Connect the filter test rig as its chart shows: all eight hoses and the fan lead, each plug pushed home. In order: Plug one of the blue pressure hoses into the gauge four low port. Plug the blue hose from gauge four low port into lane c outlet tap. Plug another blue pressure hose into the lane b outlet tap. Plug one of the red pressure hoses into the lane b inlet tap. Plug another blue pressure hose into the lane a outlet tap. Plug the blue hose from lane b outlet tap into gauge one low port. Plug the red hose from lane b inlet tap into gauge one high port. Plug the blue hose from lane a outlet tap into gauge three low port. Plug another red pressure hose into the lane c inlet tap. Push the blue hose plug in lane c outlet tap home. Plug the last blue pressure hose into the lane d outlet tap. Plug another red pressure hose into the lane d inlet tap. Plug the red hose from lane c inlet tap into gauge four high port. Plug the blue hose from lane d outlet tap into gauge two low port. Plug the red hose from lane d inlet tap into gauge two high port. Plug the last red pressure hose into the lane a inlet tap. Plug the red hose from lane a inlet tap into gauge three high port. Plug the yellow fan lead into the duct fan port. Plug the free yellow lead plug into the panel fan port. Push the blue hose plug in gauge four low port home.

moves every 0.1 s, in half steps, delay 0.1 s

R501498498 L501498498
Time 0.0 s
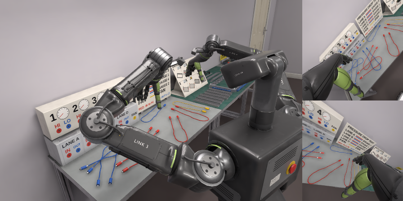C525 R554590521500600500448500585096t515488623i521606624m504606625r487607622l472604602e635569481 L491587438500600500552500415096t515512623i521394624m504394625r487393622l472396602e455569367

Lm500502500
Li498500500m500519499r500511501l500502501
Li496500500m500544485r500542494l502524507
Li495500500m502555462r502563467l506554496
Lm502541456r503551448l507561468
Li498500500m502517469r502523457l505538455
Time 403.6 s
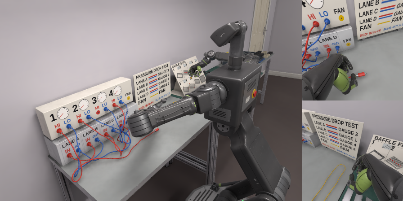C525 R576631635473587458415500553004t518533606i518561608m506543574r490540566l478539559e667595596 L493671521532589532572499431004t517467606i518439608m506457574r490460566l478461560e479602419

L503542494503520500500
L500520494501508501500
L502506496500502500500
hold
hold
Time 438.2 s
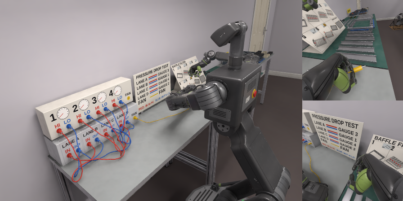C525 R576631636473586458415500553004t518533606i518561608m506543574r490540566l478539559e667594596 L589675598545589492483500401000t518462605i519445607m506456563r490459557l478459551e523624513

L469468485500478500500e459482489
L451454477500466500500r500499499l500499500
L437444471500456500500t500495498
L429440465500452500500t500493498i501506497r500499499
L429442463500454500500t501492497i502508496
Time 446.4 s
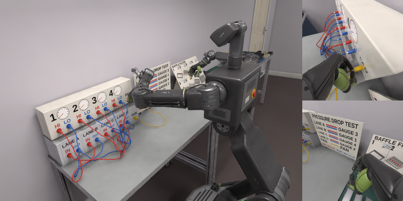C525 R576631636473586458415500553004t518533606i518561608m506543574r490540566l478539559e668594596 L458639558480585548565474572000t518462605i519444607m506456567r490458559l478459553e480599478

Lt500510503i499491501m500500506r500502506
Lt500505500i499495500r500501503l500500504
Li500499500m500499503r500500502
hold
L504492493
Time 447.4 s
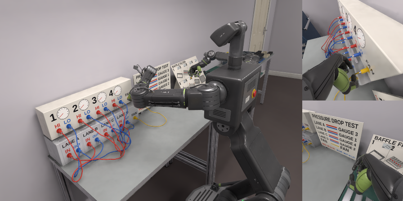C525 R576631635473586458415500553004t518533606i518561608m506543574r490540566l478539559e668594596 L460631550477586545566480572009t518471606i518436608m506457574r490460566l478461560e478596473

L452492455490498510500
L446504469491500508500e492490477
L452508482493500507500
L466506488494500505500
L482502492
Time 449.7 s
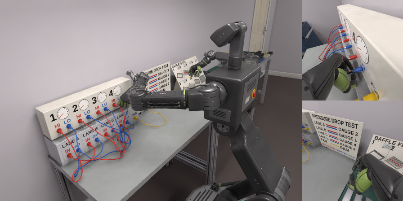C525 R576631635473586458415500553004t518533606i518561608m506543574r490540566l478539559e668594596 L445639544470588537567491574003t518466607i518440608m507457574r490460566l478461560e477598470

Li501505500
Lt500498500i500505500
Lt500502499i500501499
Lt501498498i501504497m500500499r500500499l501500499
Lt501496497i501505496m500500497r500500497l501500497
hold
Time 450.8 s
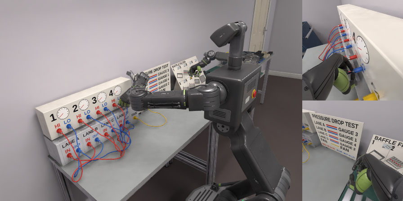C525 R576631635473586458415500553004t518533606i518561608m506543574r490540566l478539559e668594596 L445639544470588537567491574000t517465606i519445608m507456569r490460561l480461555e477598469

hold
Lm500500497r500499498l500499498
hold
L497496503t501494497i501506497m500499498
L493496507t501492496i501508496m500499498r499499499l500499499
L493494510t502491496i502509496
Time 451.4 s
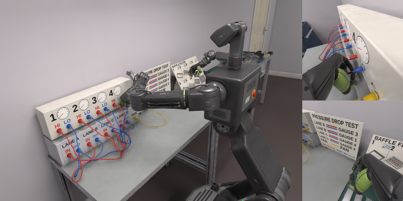C525 R576631635473586458415500553004t518533606i518561608m506543574r490540566l478539559e668594596 L445639544470588537566491574000t517465606i519445608m507456564r491459557l479460552e477598470

L490494512t502490495i502510494r499499499
L488496514t502489495i502512494r500498499l500499499
L487494515t502488494i502513493
Lt503488494
hold
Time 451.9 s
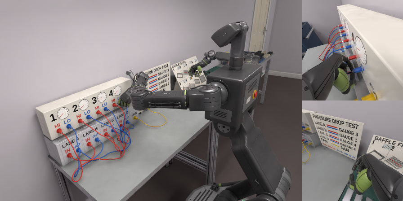C525 R577630635473587458415500553004t518533606i518561608m506543574r490540566l478539559e667595596 L444639544470588536566491575000t515464606i520444608m507455563r490457556l478458551e477598471

L494496508
L497496503
L499498499
L500498497
hold
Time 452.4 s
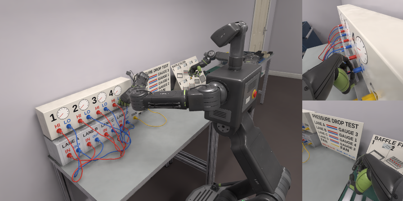C525 R576631635473586458415500553004t518533606i518561608m506543574r490540566l478539559e667595596 L444639544470588537566491574000t517464606i520445608m507455563r490457556l478458551e477598470

hold
hold
L500498497500500500500
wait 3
L500498497
hold
hold
Lt502487493i502512493
L500498497
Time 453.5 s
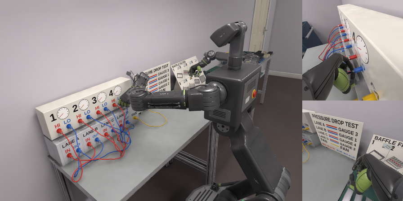C525 R576631635473586458415500553004t518533606i518561608m506543574r490540566l478539559e668594596 L445639544470588537566491575000t517464606i520446608m507455563r490457556l478458551e477598470

hold
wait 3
Lt501491495i502507495m500500502r500501502l500501501
Lt501500500i500498499m500500504r500504504l501501503
Lt500506501i499490500m500501510r500502508l501503506
Lt499508501i498489500m499500508r500501505l500502505
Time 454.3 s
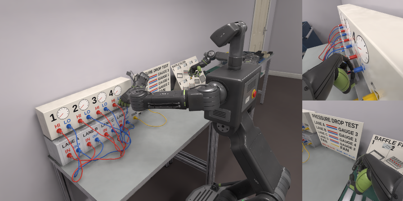C525 R576631635473586458415500553004t518533606i518561608m506543574r490540566l478539559e668594596 L445639544470588537566491574000t518465606i519443607m507456567r490460560l479460554e477598470

Lt500508501i498491500m499500506r500500503l500501503
Lt500503499i499497500m500500504r500500502l500500502
Lt500500499r500500502
L502496496r500500502l500500502
L510480485501500499500m500500502r500500502
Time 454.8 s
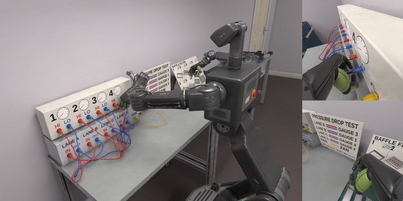C525 R576631635473586458415500553004t518533606i518561608m506543574r490540566l478539559e668594596 L445639544470588537566491574009t517471606i518435608m507457574r490460565l478461558e477598470

L519460468504500496500l501500502
L524446441509502495500m499500500
L528440413510506493500m500500499
L519444394510510493500e485480385
L505454386509512492500t499505500i499495500
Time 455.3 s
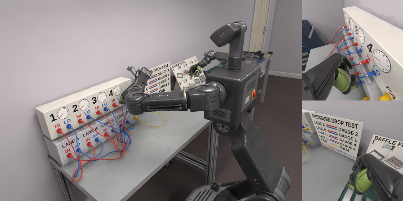C525 R576631635473586458415500553004t518533606i518561608m506543574r490540566l478539559e668594596 L451626527475586544569483571009t517470606i518435608m506457575r490460566l479461560e473594450

L489466384507512493500t499508500i499493500
L474476385507512493500
L459482387506510495500
L451486387504510496500i500499500
L445490389503508497500
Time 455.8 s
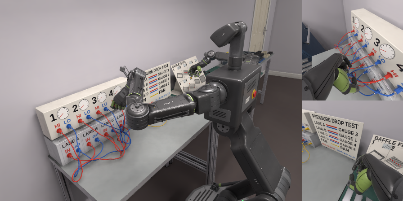C525 R576631635473586458415500553004t518533606i518561608m506543574r490540566l478539559e667595596 L444619496485584552575476562020t516478606i517428608m506457575r490460566l479461560e480593414

L441492394501506499500
L441494402501506499500
L445496409501506499500
L458496432500504500500
L474496455
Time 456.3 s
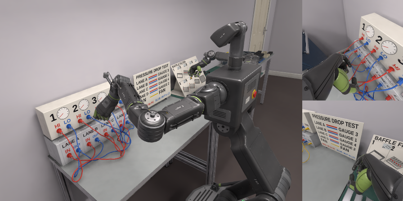C525 R576630635473587458415500553004t518533606i518561608m506543574r490540566l478539559e667595596 L430618471489584554578474557021t516478606i517428608m506457575r490460566l479461560e492591396

L487498477
L495498491501500501500
hold
L503500500500500500500
hold
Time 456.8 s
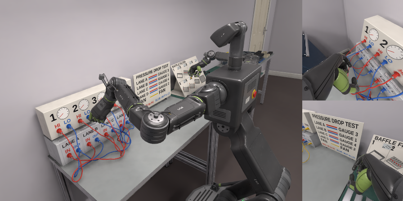C525 R576631635473586458415500553004t518533606i518561608m506543574r490540566l478539559e667595596 L428618469489584554578474557021t516478606i517428608m506457575r490460566l479461560e493590394

L503498497
hold
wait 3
L503498500
hold
hold
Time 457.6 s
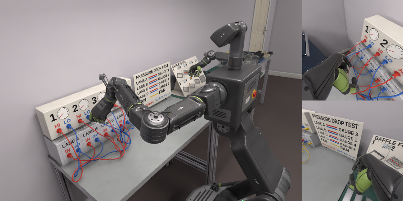C525 R576631635473587458415500553004t518533606i518561608m506543574r490540566l478539559e667595596 L428618469489584554578474557021t516478606i517428608m506457575r490460566l479461560e493590394

hold
hold
hold
hold
hold
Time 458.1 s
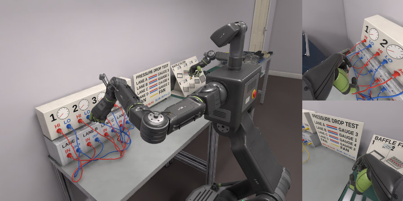C525 R576631635473587458415500553004t518533606i518561608m506543574r490540566l478539559e667595596 L428618469489584554578474557021t516478606i517428608m506457575r490460566l479461560e493590394

hold
hold
hold
hold
hold
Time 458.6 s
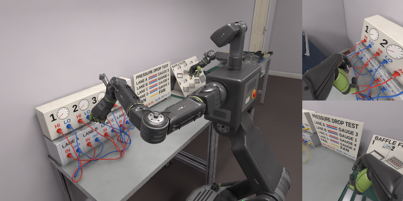C525 R576631635473587458415500553004t518533606i518561608m506543574r490540566l478539559e667595596 L428618469489584554578474557021t516478606i517428608m506457575r490460566l479461560e493590394

done
